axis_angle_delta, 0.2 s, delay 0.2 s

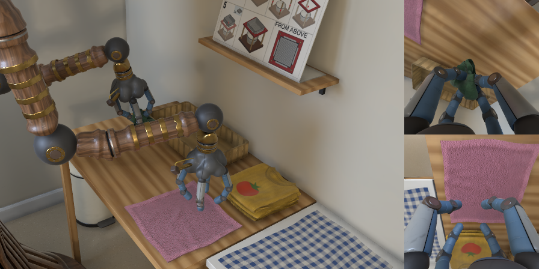R 572 -378 109, 0 0 -100, 63 78 0, 69, tips 0 -44 179, 44 0 179, 0 44 179, -44 0 179. L 533 53 184, 24 4 -97, -96 16 -23, 21, tips 0 12 178, 27 0 175, 1 -28 176, -13 -5 179. Base. Camera -13 -1306 998, 45 73 -52, 87 -50 5

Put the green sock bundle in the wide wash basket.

right position: 0.0 0.0 0.0; gripper: 6.9; thumb: 0.0 0.0 0.0; index: 0.0 0.0 0.0; middle: 0.0 0.0 0.0; ring: 0.1 0.0 0.0
left position: 0.0 0.0 0.0; gripper: 0.5; thumb: 0.0 -1.4 -0.8; index: -1.2 0.0 -0.6; middle: -0.1 1.3 -0.7; ring: 2.4 0.5 -1.5
base: 0.4 -0.9 0.0
